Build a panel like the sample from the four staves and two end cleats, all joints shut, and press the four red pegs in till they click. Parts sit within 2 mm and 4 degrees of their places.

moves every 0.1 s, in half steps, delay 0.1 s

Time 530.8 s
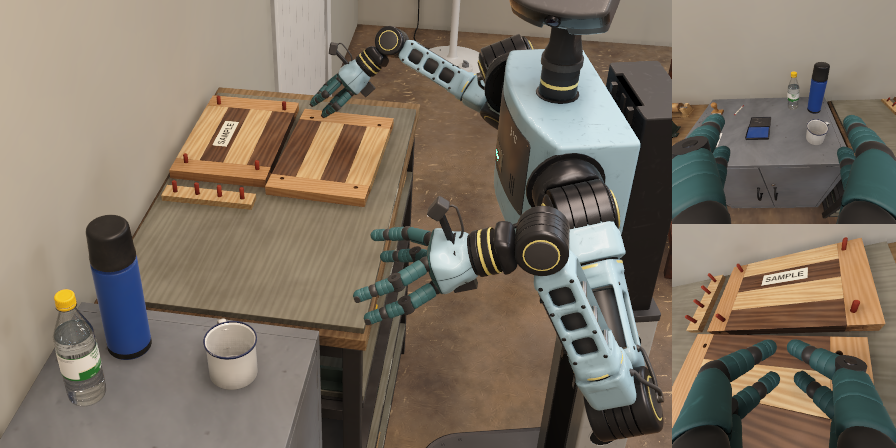C537 R493784729426566485504526596000t519489627i519505626m481512627r481493626e595765695 L517708490409538517519504598112t519566631i519434631m481434631r481566631e602755475

R425500382514468506500
R425502382514468506500t500496502
R425502382514468506500m500502501r500497501
R425502382514468506500
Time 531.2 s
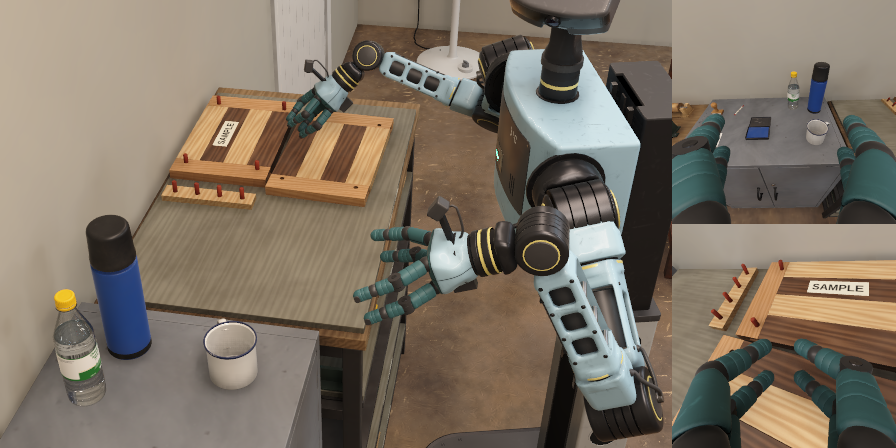C537 R480784709428566478487518597022t519481631i519518631m481518630r481481631e590765695 L517708490409538517519504598112t519566631i519434631m481434631r481566631e602755475

R425500382514468508500
R427500382514468508500
R427500382514468510500
R429502386512470510500
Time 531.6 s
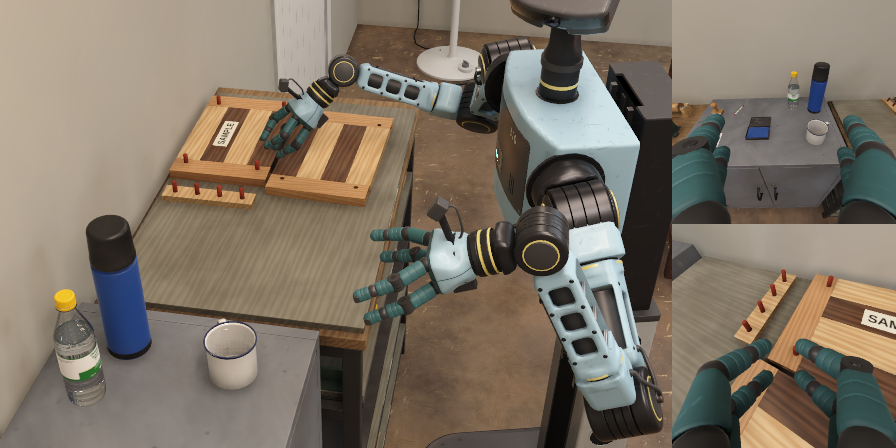C537 R468784690431566471469509595022t519480631i519519631m481519631r481481631e581765695 L517708490409538517519504598112t519566631i519434631m481434631r481566631e602755475

R433502392512470510500
R446500411510476508500
R458500433506482506500
R475498461504488504500
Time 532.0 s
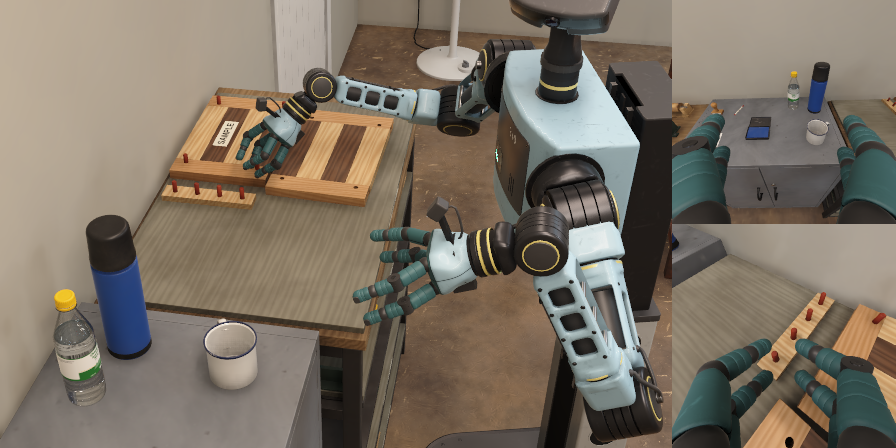C537 R457785673433565465455501589022t519480631i519519631m481519631r481481631e570765693 L517708490409538517519504598112t519566631i519434631m481434631r481566631e602755475

R490498480
hold
hold
hold
R490518492
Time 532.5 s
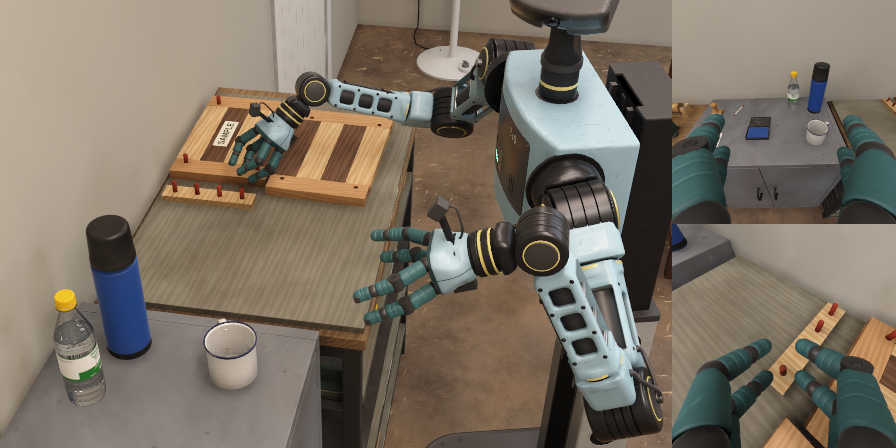C537 R455785669433565463451500587022t519480631i519519631m481519631r481481631e566765691 L517708490409538517519504598112t519566631i519434631m481434631r481566631e602755475

R480534485
R480548485498500502500
R486550488
R494536494
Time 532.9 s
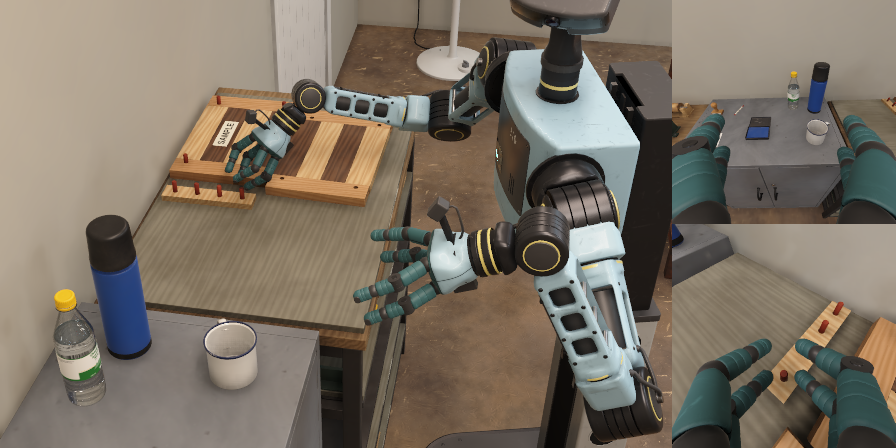C537 R451790667433564462451500587022t519480631i519519631m481519631r481481631e564767688 L517708490409538517519504598112t519566631i519434631m481434631r481566631e602755475

hold
hold
hold
hold
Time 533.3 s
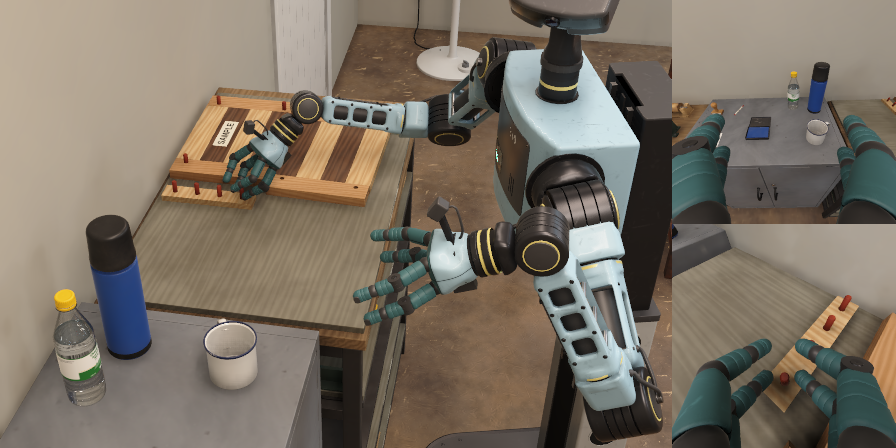C537 R451794666433564462451500587022t519480631i519519631m481519631r481481631e564768688 L517708490409538517520504598112t519566631i519434631m481434631r481566631e602755475

Rt500506500i500496500m500496500r500505500
hold
Rt500506500m500496500r500505500
Rt500506500i500496500m500496500r500505500
Rt500506500i500496500m500496500r500505500
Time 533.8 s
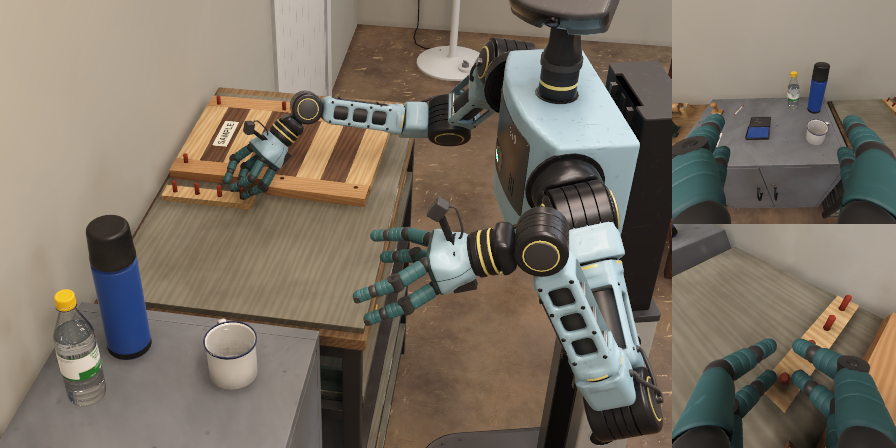C537 R451794666433564462451500587014t519486631i519516631m481516631r481485631e564768688 L517708490409538517520504598112t519566631i519434631m481434631r481566631e602755475

Rt500506500m500496501r500505500
Rt500506500i500496501m500496501r500505500
Ri500496501m500500499r500501500
Ri500496500m500500499
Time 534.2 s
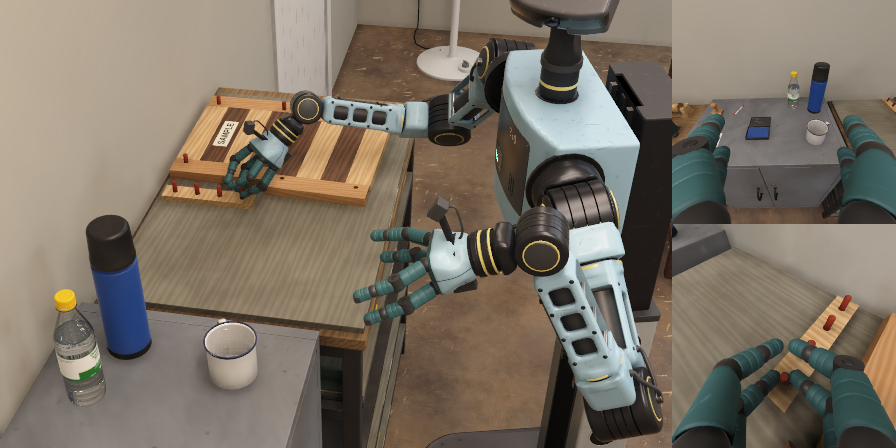C537 R451794666433564462451500587003t519493631i519512631m481513632r481489632e564768688 L517708490409538517520504598112t519566631i519434631m481434631r481566631e602755475

Ri500494500
Rt500503499i500497499m500496499r500505499
Rt500506497i500493496m500491497r500510496
Rt500505498i500494497m500492498r500508497
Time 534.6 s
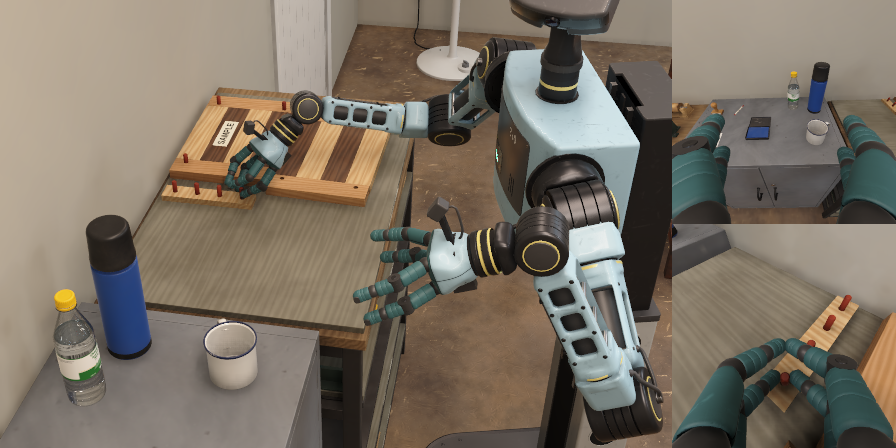C537 R451794666433564462451500587000t519495632i519508632m481513631r481490632e564768688 L517708490409538517520504598112t519566631i519434631m481434631r481566631e602755475

Rt500504498i500495497m500494498r500506497
Ri500496498
hold
R502492500t500502499r500506498
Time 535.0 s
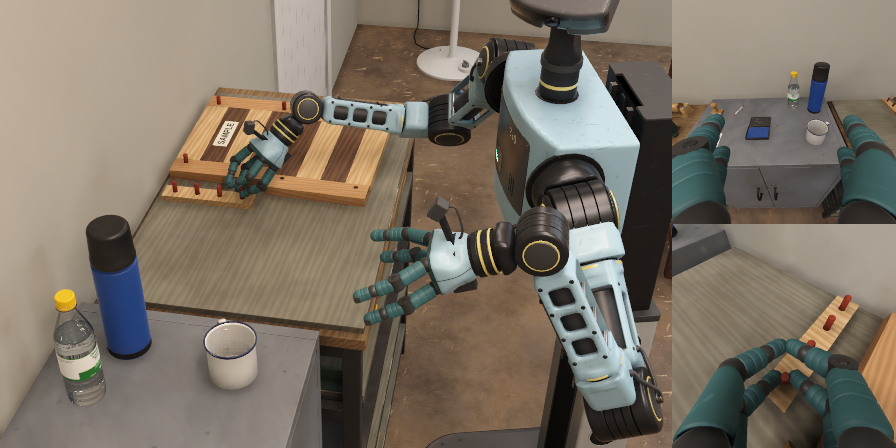C537 R451794666433564462451500587000t519496631i519509631m481512631r481490631e564768688 L517708490409538517520504598112t519566631i519434631m481434631r481566631e602755475

R502476500
R504456502
R506436502
R518434502500498500500
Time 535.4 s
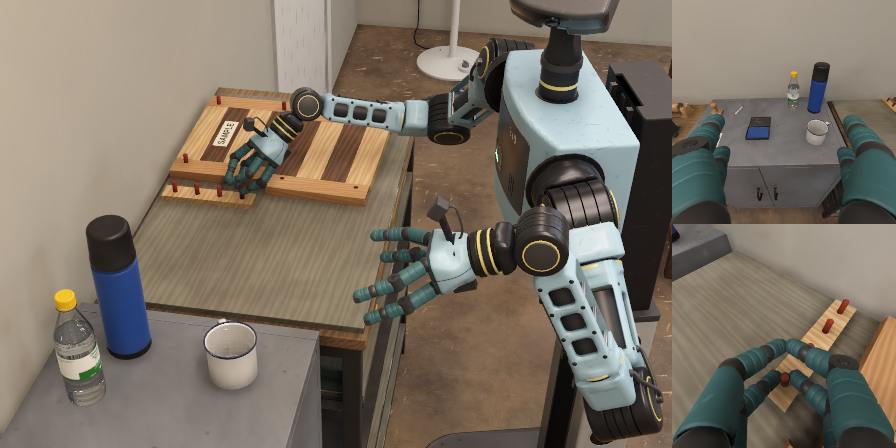C537 R451790666433564462451500587000t519496631i519509631m481512631r481490631e564767689 L517708490409538517520504598112t519566631i519434631m481434631r481566631e602755475

R540446503500494500500i500496498
R568464504500488500500
R596482508500484500500
R618492509500480498500
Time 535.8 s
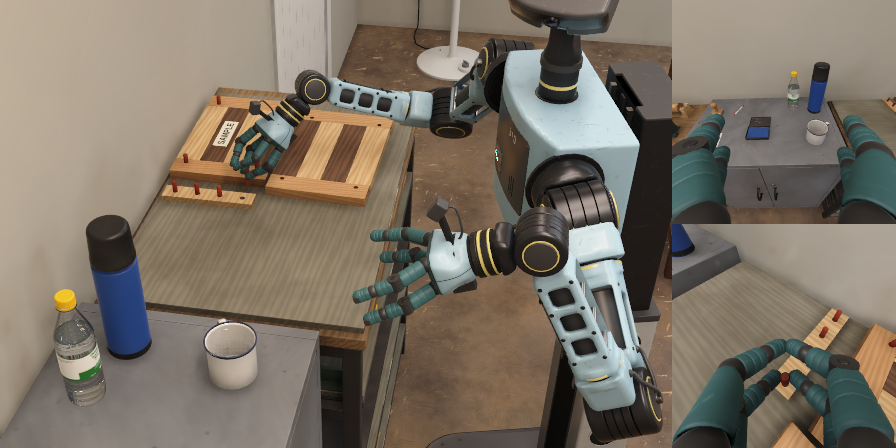C537 R458781667434564460448500585000t519496631i519509631m481512631r481490631e570765693 L517708490409538517520504598112t519566631i519434631m481434631r481566631e602755475

R630498509500478498500
R634500509500476498500
R636500509500476500500
R636500509500476500500
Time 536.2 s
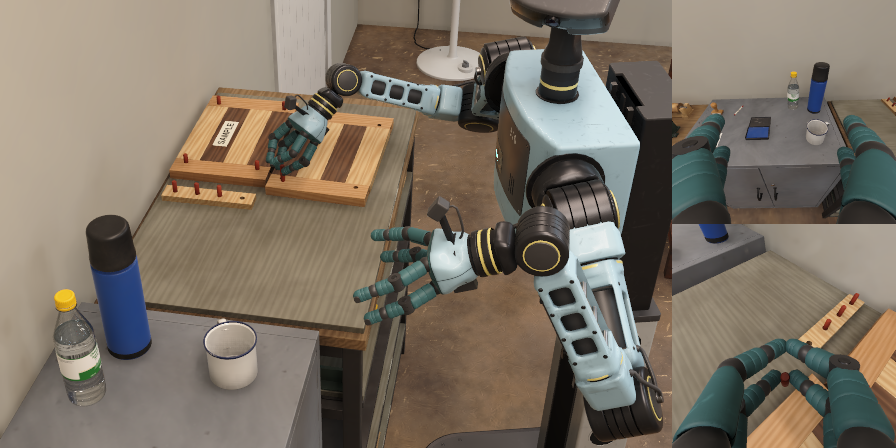C537 R476781668439564454440500580000t519496631i519509631m481512631r481490631e584765696 L517708490409538517520504598112t519566631i519434631m481434631r481566631e602755475

R636500509500476498500
R628502509500476498500
R616504507500478498500
R590514506500484498500t500502499i500497499
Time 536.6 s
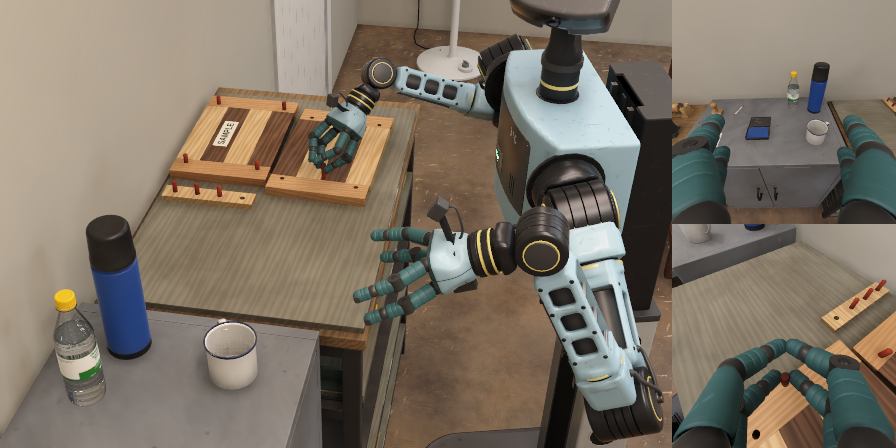C537 R498781669445564447430500571000t519496631i519509631m481512631r481490631e602764693 L517708490409538517520504598112t519566631i519434631m481434631r481566631e602755475

R560526504500490498500
R532530503
R514522502500496500500
hold
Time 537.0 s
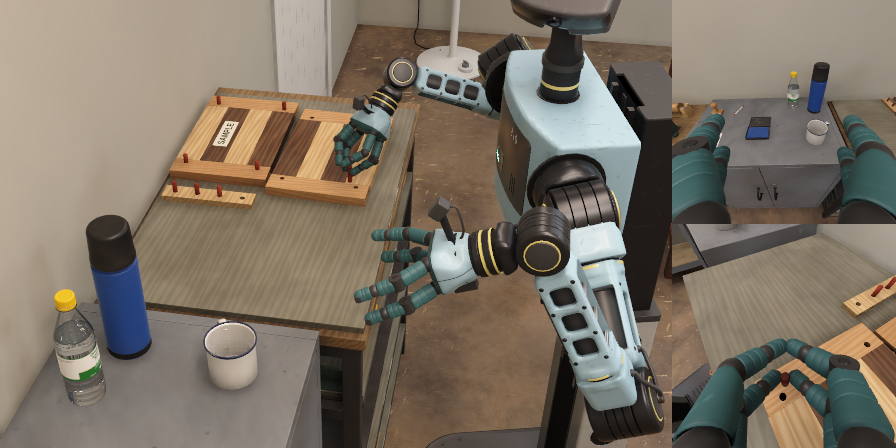C537 R510784670449565443425500566000t519496631i519509631m481512631r481490631e611764689 L517708490409538517520504598112t519566631i519434631m481434631r481566631e602755475

hold
hold
hold
R508504508
R514508514498500500500
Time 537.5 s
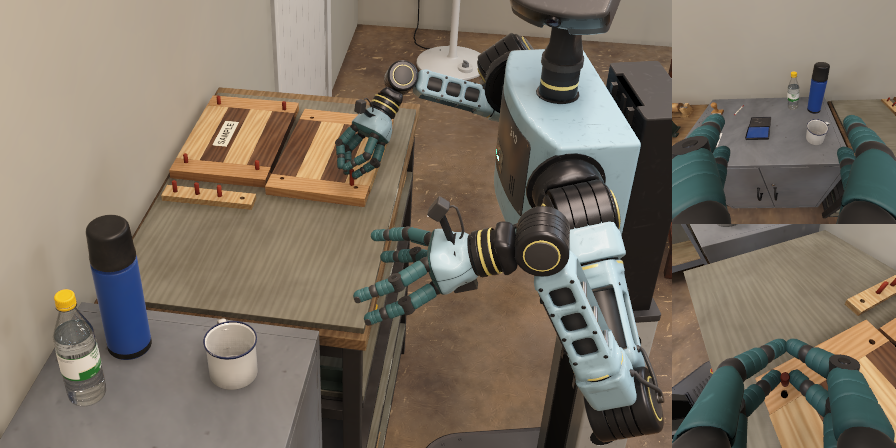C537 R510785670450565443425500566000t519496631i519509631m481512631r481490631e612764688 L517708490409538517520504598112t519566631i519434631m481434631r481566631e602755475

R516514516
R512516512
R506520508
R502522504
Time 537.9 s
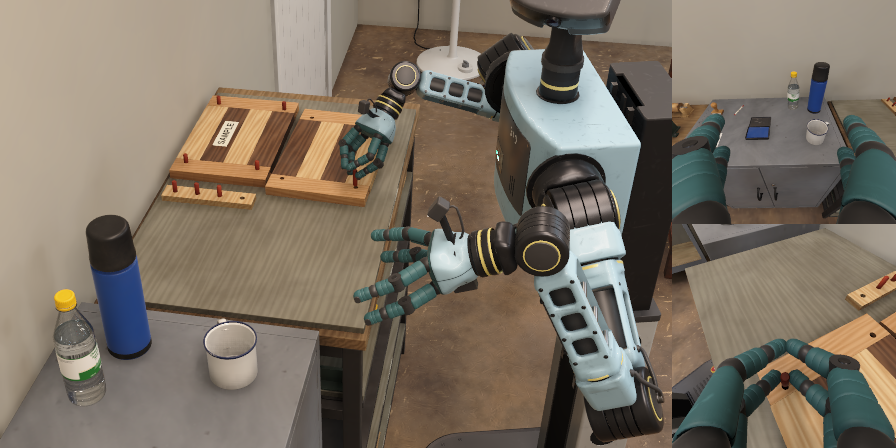C537 R512787672450564442425500566000t519496631i519509631m481512631r481490631e614764687 L517708490409538517520504598112t519566631i519434631m481434631r481566631e602755475

R502526502500498500500
R502526500
R502520500t500501499
hold
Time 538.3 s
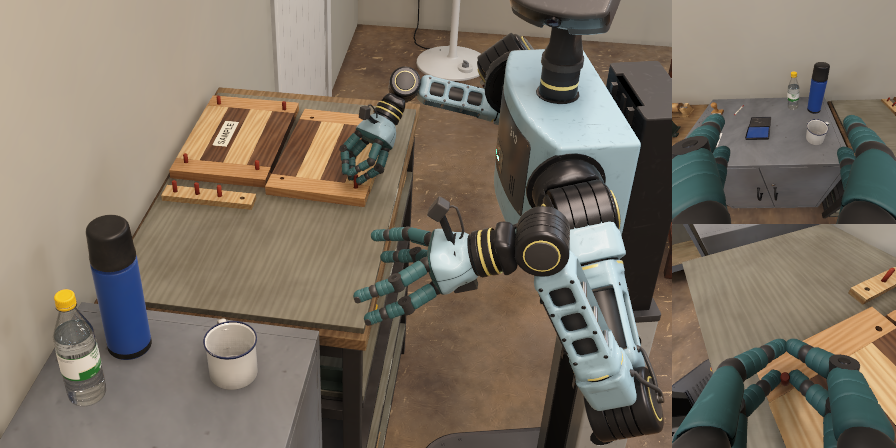C537 R512791672450564442424500565000t519496631i519509631m481512631r481490631e614764686 L517708490409538517520504598112t519566631i519434631m481434631r481566631e602755475

hold
Rt500502499
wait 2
Rt500500499i500498499m500495498r500505498
Rt500494500i500503500m500500499r500499499
Rt500486501i500510501m500505500r500493500
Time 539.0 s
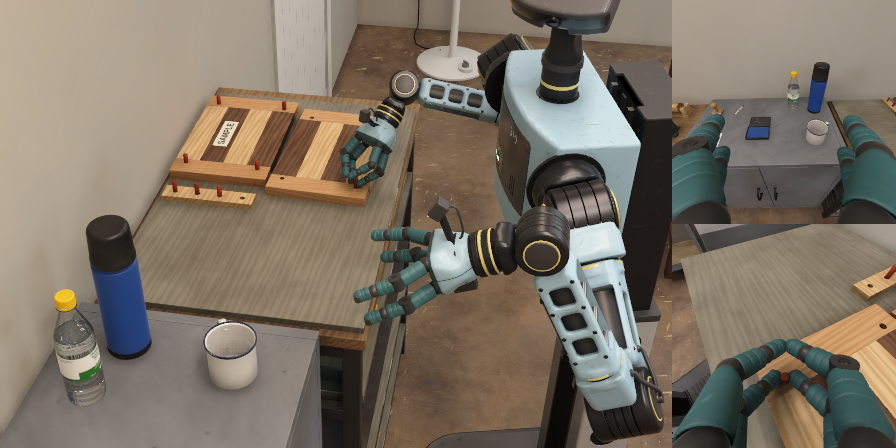C537 R513792672450564442424500565000t519495630i519509631m481512631r481490631e614764686 L517708490409538517520504598112t519566631i519434631m481434631r481566631e602755475

Rt500485501i500512501m500507500r500491500
Ri500509500m500507500r500492500
Rt500496500m500504500
hold
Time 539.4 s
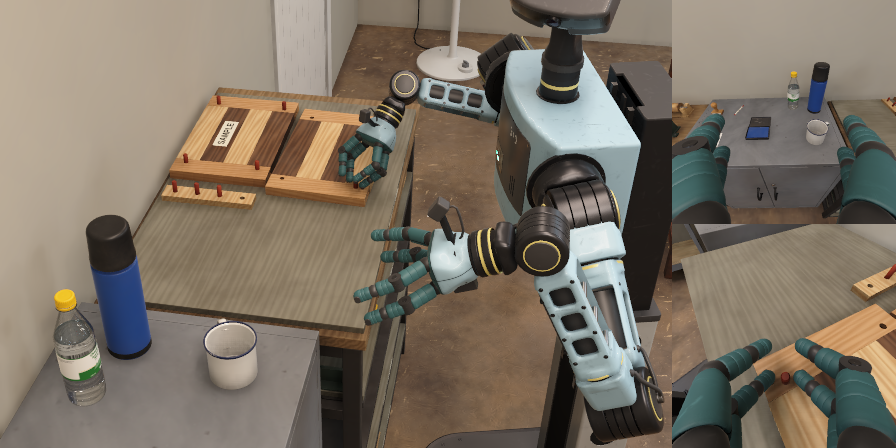C537 R513792672450564442424500565024t519480631i519520631m481519631r481481631e614764686 L517708490409538517520504598112t519566631i519434631m481434631r481566631e602755475

Ri500499500
Ri500499500
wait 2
R500482500
R500466502
R496462504496500504500
R494472510490500508500
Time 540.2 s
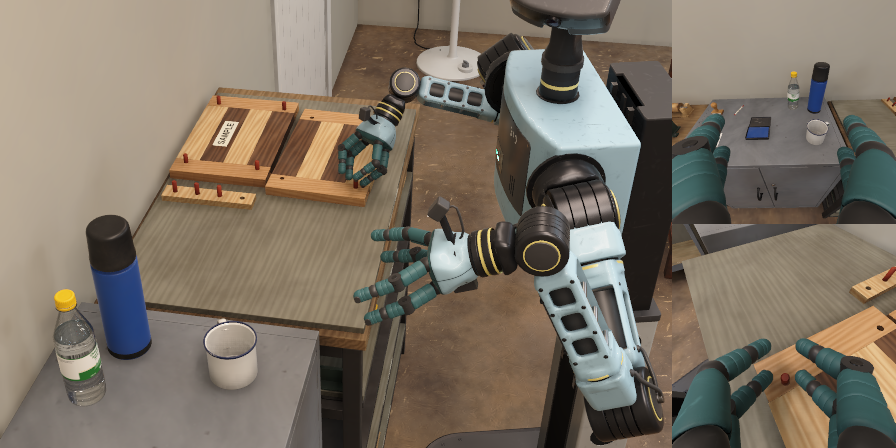C537 R512789672450564442424500565023t519480631i519519631m481519631r481480631e613764687 L517708490409538517520504598112t519566631i519434631m481434631r481566631e602755475

R490484516482500514500
R487494520478500519500
R487500520478500519500
R488506516484500516500
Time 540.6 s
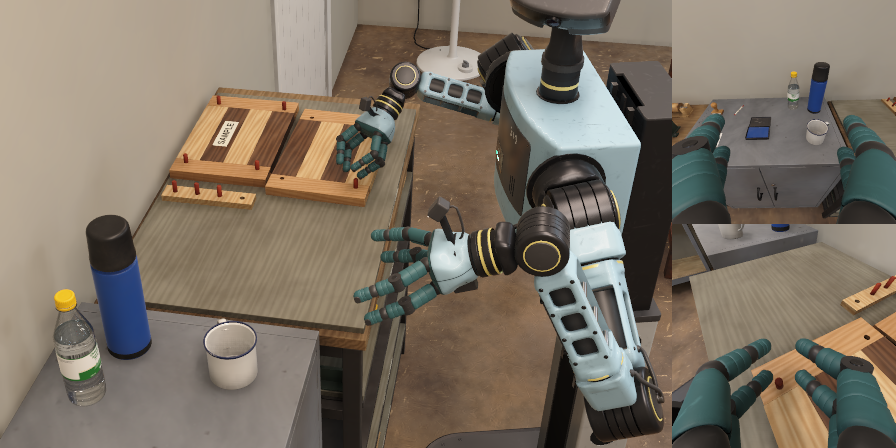C537 R511786674446556437424501565023t519480631i519519631m481519631r481480631e612765685 L517708490409538517520504598112t519566631i519434631m481434631r481566631e602755475

R494518510490502510500
R498526504
R500530500
R502528500500500500500
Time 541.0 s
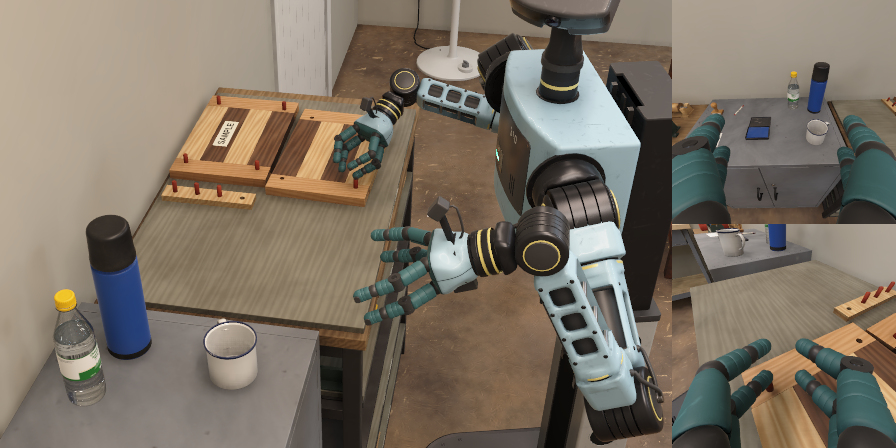C537 R509788676442547433424500565023t519480631i519519631m481519631r481480631e611768683 L517708490409538517520504598112t519566631i519434631m481434631r481566631e602755475

R502526500
hold
Rr500496502
Rr500495503
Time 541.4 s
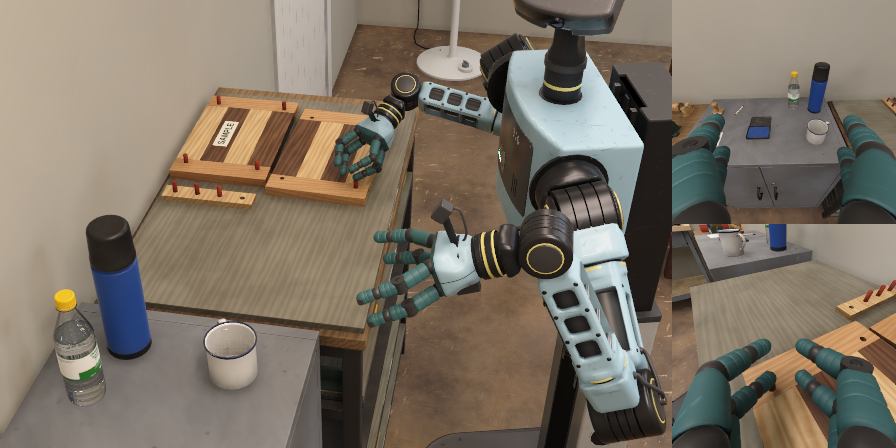C537 R510790675442547433424500565023t519480631i519519631m481519631r481484629e611768682 L518708489409537517519503598112t519566631i519434631m481434631r481566631e602755476

Rr500494503
Rr500493504
R496510504r500493504
R496492504r500492504
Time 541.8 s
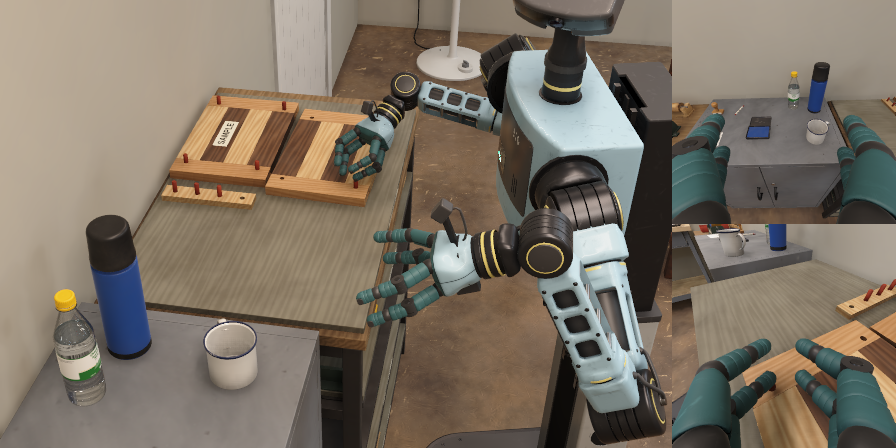C537 R510789675443547433424501565023t519480631i519519631m481519631r481484630e611768683 L518708490409537517519503598112t519566631i519434631m481434631r481566631e602755475

R492472504r500492504
R486452500502502500500r500493503
R470446497502504500500r500497501
R446460493504508498500r500502498
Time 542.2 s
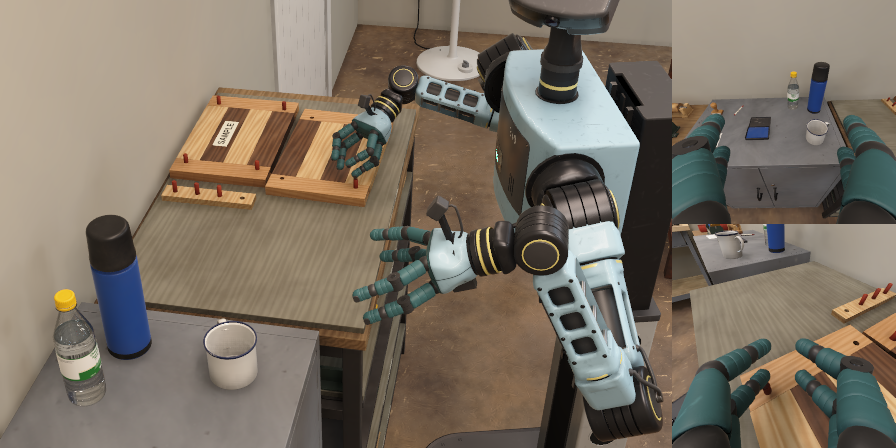C537 R507784676442548434425500566023t519480631i519519631m481519631r481476633e610768685 L517708491409538517520504598112t519566631i519434631m481434631r481566631e602755475

R418480492506512496500r500504498
R394496493508516494500
R378504493508520494500r500502499
R372506491508522492500
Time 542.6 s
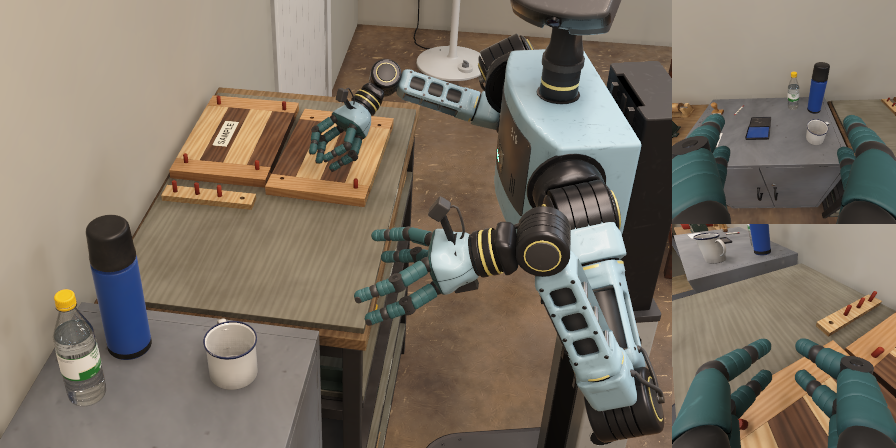C537 R492782675439552440430500571023t519480631i519519631m481519631r481480632e598768690 L517708490409538517519504598112t519566631i519434631m481434631r481566631e602755475

R370506489508522492500
R370506489510522492500
R370506491510522492500
R370504491510522492500
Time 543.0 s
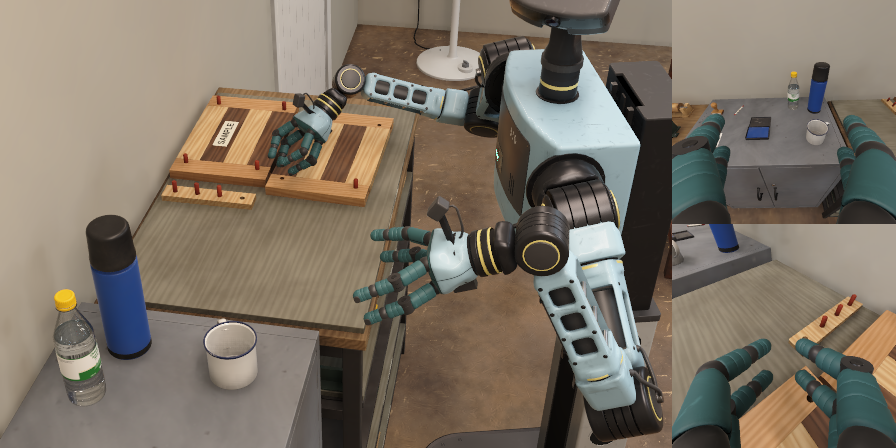C537 R470783673436558449438501579023t519480631i519519631m481519631r481480631e580766694 L517708490409538517519504598112t519566631i519434631m481434631r481566631e602755475

R372504491508522492500
R378504491508520492500
R394504493506518494500
R418502494506514494500
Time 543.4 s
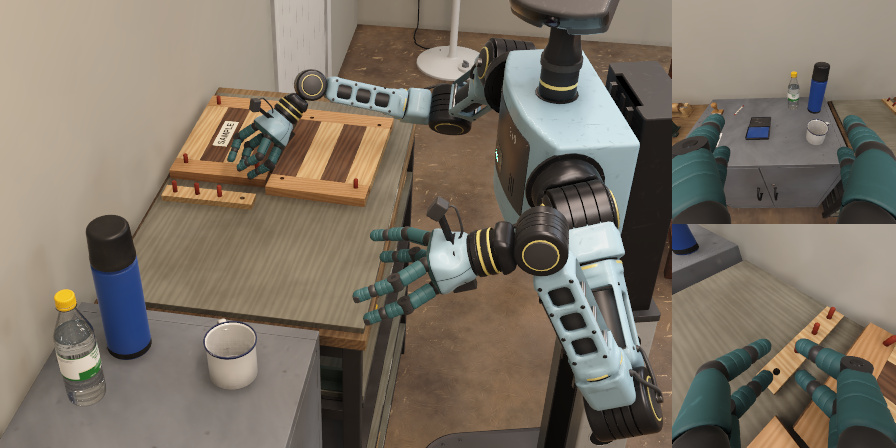C537 R451784672434562458446501584023t519480631i519519631m481519631r481480631e565764693 L517708490409538517519504598112t519566631i519434631m481434631r481566631e602755475

R446500495504510496500
R472500499
hold
R498500500
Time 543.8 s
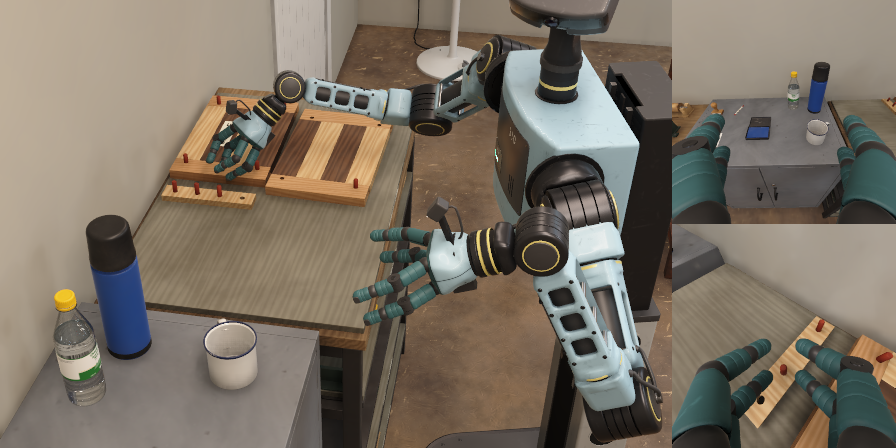C537 R442785671434565462451500587023t519480631i519519631m481519631r481480631e555762689 L517708490409538517519504598112t519566631i519434631m481434631r481566631e602755475

hold
hold
R492516490
R484534484500500502500
R482546482
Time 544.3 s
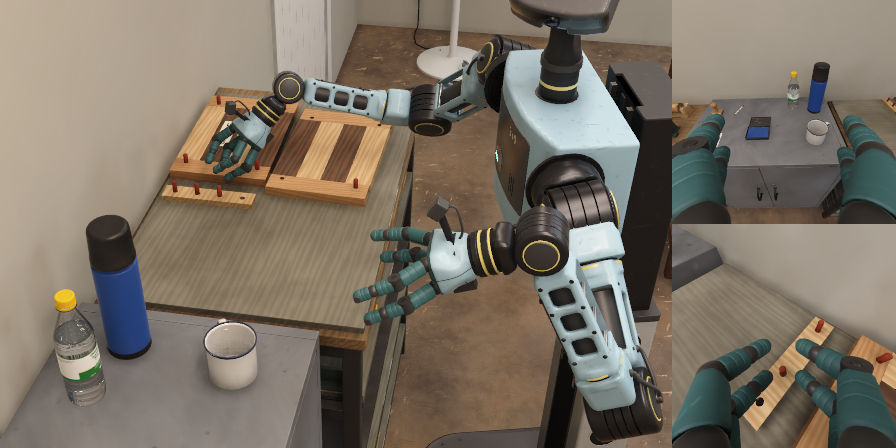C537 R441786671434565462451500587023t519480631i519519631m481519631r481480631e553762687 L517708490409538517519504598112t519566631i519434631m481434631r481566631e602755475

R486548488
R494536494
hold
hold
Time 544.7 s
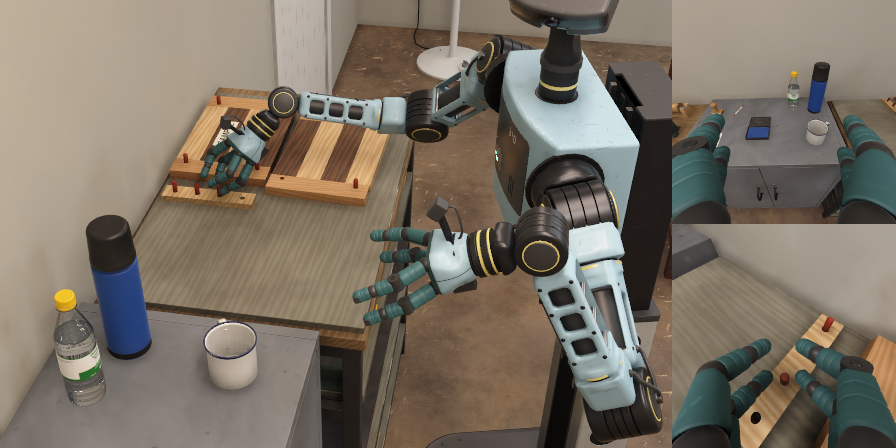C537 R439793669433564462451500587023t519480631i519519631m481519631r481480631e552764685 L517708490409538517519504598112t519566631i519434631m481434631r481566631e602755475

hold
hold
Rt500505500i500495500m500495500r500505500
hold
Rt500505500m500495500r500505500
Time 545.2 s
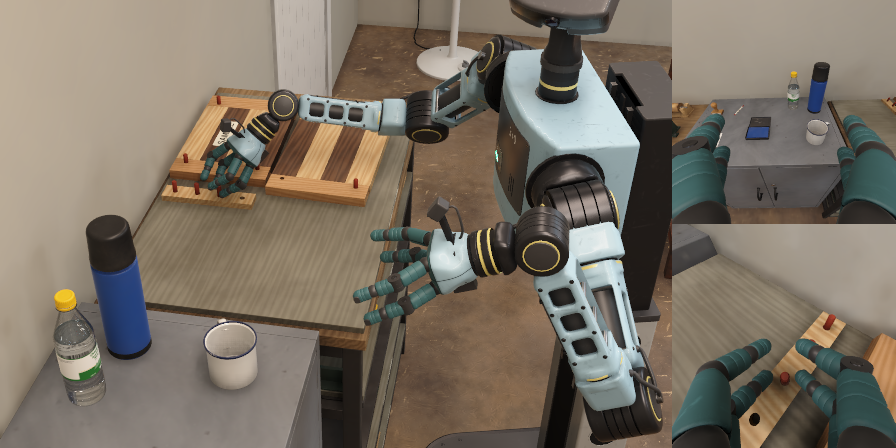C537 R439794669433564463451500587022t519481631i519518631m481519631r481481631e552764685 L517708490409538517520504598112t519566631i519434631m481434631r481566631e602755475

Rt500505500i500495500m500495500r500505500
Rt500505500i500495500m500495500r500505500
Rt500505500m500495500r500505500
Rt500505500i500495500m500495500r500505500
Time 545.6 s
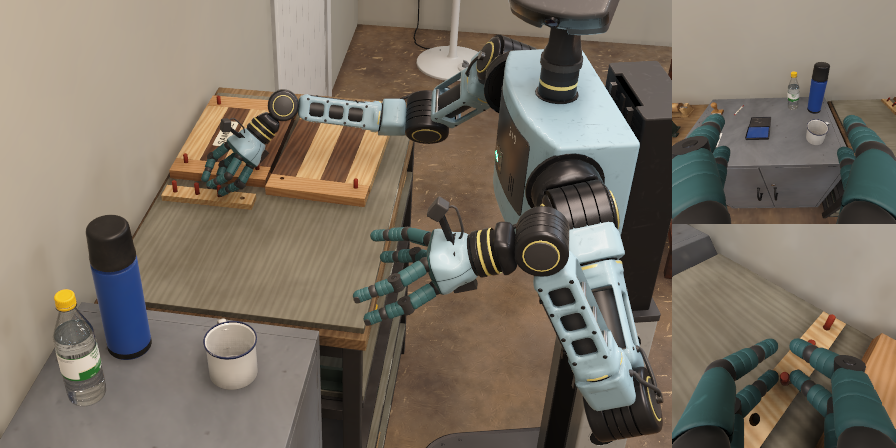C537 R439794669433564463451500587009t519488631i519512631m481513631r481487631e552764685 L517708490409538517520504598112t519566631i519434631m481434631r481566631e602755475

Rt500505500i500495500m500499500r500501500
Rt500505500m500500499r500500499
Rt500504500i500495500m500500499r500500499
R502500500t500503498i500496498m500492497r500508497
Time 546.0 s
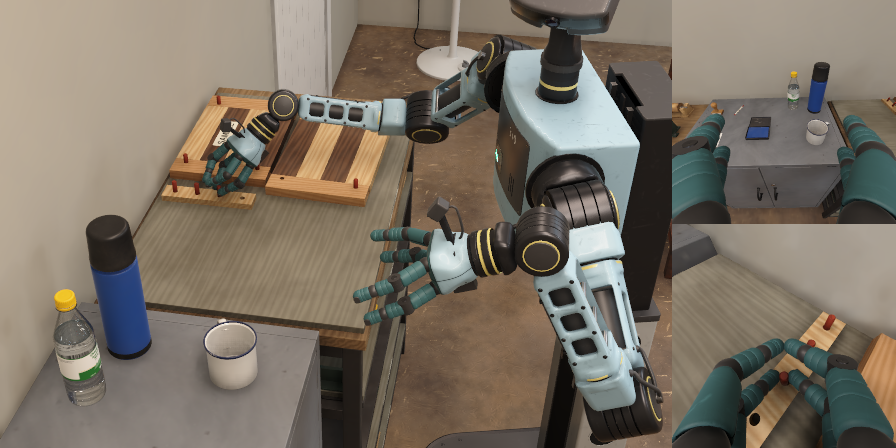C537 R439794669433564463451500587000t519493631i519508631m481512632r481488632e552764685 L517708490409538517520504598112t519566631i519434631m481434631r481566631e602755475

Rt500505497i500491496m500487496r500513496
Rt500502498i500496497m500493498r500508498
Ri500497498
hold
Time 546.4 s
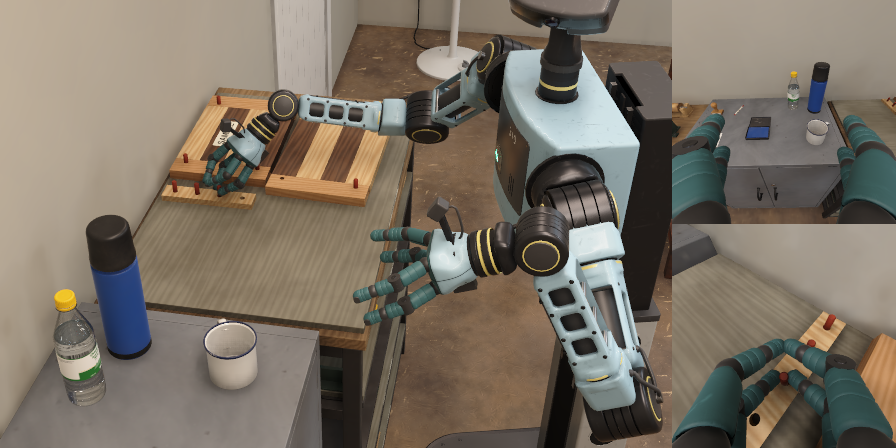C537 R439794669433564463451500587000t519494631i519506631m481511631r481489632e552764684 L517708490409538517520504598112t519566631i519434631m481434631r481566631e602755475

hold
R502484500
R502468500
R502446502
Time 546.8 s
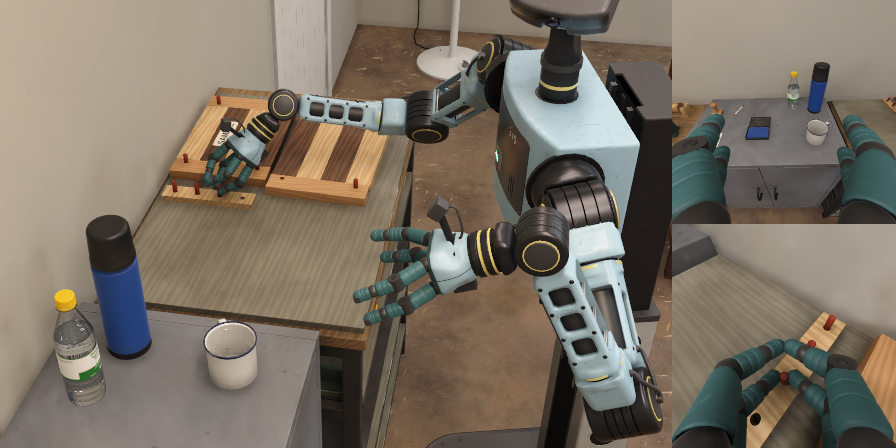C537 R439793669433564463451500587000t519494631i519507630m481511631r481489632e552764685 L517708490409538517520504598112t519566631i519434631m481434631r481566631e602755475

R506432504
R522438507500494500500
R542452513500486500500
R571472524500478500500
